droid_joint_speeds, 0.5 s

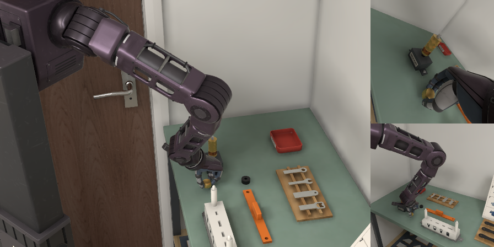R joints 41 63 -116 101 -22 -50 130, 309 -305 889, 0 1 -100, 97 -23 0, 18, tips 13 21 105, 21 51 106, 5 51 105, -9 36 47, -18 35 43. Torso joints 914. Base. Camera -754 -1163 2041, 62 54 -57, 64 -77 -4

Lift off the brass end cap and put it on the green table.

[-0.05, -0.06, 0.02, -0.11, -0.04, 0.03, 0.05, 0.96, -0.004, -0.024, 0.006, 0.002, 0.015, 0.005, 0.000, 0.010, 0.003, 0.000, 0.000, 0.000, 0.000, 0.000, 0.000, 0.000, 0.000, 0.000, 0.000]
